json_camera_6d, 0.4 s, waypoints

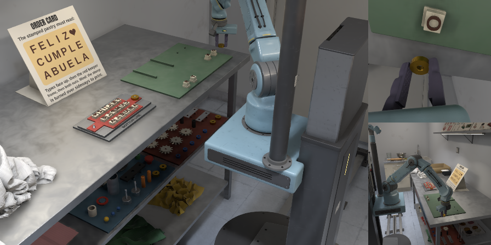R 149 -345 2084, 1 84 54, -99 -7 12, 27. Base. Camera 1739, -1 -84 -55
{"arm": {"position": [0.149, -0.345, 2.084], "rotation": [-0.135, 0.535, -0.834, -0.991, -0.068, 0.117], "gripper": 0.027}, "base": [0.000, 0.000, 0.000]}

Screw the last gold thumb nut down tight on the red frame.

{"arm": {"position": [0.113, -0.346, 2.024], "rotation": [0.206, 0.527, -0.825, -0.979, 0.117, -0.170], "gripper": 0.016}, "base": [0.000, 0.000, 0.000]}
